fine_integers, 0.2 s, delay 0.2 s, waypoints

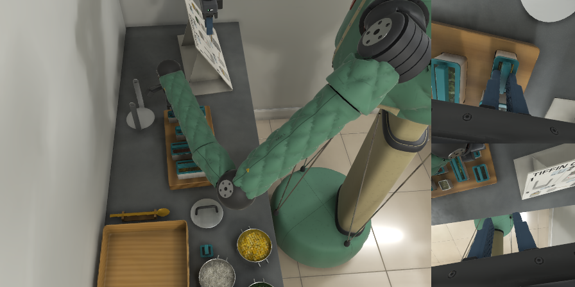R 601 -26 1201, 0 0 -100, 37 -93 0, 30. L 713 101 882, -1 0 -100, 35 -94 0, 11. Base. Camera 317 1024 2017, 14 -57 -81, -97 -24 -1
60130,-2593,120063,30834,5886,-8,2980,71272,10113,88162,30910,5611,-94,1080,0,0,0

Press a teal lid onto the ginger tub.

60101,-2591,120070,30814,5999,-8,2980,71278,10105,88153,30912,5613,-68,2880,14,58,0
